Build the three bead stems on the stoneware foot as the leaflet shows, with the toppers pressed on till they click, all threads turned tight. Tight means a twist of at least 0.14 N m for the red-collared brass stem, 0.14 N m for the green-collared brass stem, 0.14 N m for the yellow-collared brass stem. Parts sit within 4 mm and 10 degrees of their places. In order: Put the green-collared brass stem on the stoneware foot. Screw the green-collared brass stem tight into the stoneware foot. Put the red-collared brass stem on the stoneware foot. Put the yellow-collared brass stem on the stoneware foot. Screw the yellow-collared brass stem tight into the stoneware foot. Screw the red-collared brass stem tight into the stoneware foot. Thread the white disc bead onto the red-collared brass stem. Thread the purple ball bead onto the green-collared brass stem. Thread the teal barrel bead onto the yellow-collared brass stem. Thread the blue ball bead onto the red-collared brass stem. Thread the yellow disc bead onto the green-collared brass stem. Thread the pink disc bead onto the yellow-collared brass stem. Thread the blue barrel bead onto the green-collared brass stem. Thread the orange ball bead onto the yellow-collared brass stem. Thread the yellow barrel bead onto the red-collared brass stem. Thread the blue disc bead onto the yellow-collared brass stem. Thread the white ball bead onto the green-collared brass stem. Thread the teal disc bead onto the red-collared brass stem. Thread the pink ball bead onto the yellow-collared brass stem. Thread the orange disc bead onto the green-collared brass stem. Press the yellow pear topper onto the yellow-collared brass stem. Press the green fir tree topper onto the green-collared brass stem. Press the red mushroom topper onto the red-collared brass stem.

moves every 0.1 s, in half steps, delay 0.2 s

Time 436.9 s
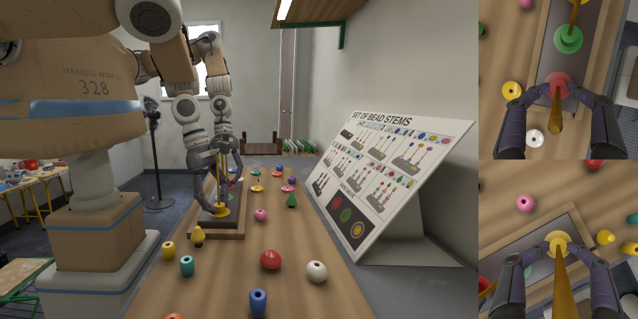C514 R488561372531593482449500414025t500479646i500521647e468463346 L491561415508593465403499475025t500521646i500480646e475453475

R496498491500386500500t500495500i500505499 L495496493501386498500i500495500
R498498490502388501500i500503500e496502383 L494496490501388498500i500497500
R500498491502388501500t500505500i500495500e488514376 L496498491501388498500t500495500i500505500
R501498494502390501500t500504500i500496500 L497498492501390498500t500495500i500505500
R504496497502394501500t500504500i500495500 L497498494501392498500t500495500
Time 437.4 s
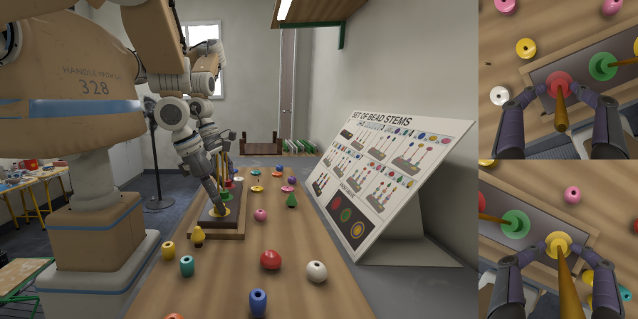C514 R488561372532593515544499410037t500473646i500527646e468458324 L491561415533593488467499405037t500527646i500474646e477461466

R503496499502410501500t500504500i500495500 L497496496503408499500t500495500i500505500
R502496501502434501500t500504500i500495500 L496496498502434501500t500495500i500505500e483506446
R499496502500464500500t500504500i500495500 L497498501500464500500t500499500i500501500
R499496502500488500500t500503499i500495498 Lt500492497i500511496
Rt500511496i500484494 Lt500485493i500522490
